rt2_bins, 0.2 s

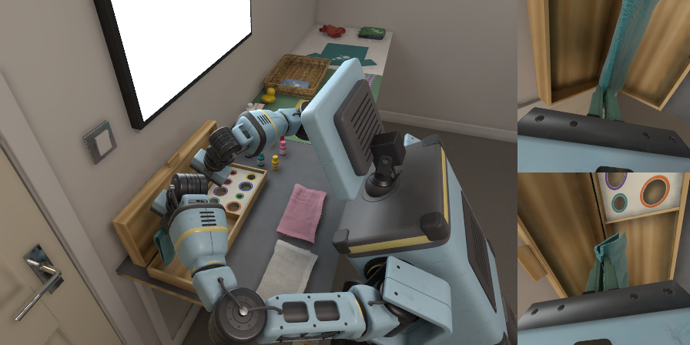R 669 30 186, 49 1 -87, -87 0 -49, 4. L 675 218 187, 50 1 -87, -87 -2 -50, 6. Base. Camera 205 697 899, 28 -71 -64, -93 -36 -2

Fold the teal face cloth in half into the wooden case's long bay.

0 140 129 121 128 123 128 251 140 129 121 128 124 127 238 128 128 128
